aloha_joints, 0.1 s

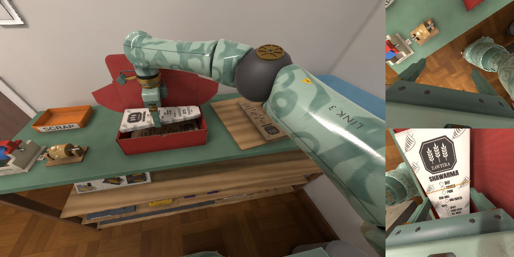R joints 112 -7 -100 50 139 -106 0, 579 49 129, 0 0 -100, 100 0 0, 92. L joints 99 76 -59 116 164 -145 57, 406 367 230, 4 -9 -100, -70 -71 3, 110. Torso joints 253. Base. Head -10 46. Camera 182 -13 448, 69 -12 -72, -17 -99 0
[1.736, 1.324, -1.022, 2.024, 2.856, -2.535, 1.002, 1.00, 1.953, -0.124, -1.753, 0.876, 2.423, -1.851, -0.004, 0.83, 0.253, 0.000, 0.000, 0.000, -0.168, 0.801]

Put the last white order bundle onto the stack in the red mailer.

[1.736, 1.324, -1.022, 2.023, 2.856, -2.535, 1.002, 1.00, 1.910, -0.129, -1.761, 0.873, 2.375, -1.810, -0.012, 0.74, 0.253, 0.000, 0.000, 0.000, -0.167, 0.801]
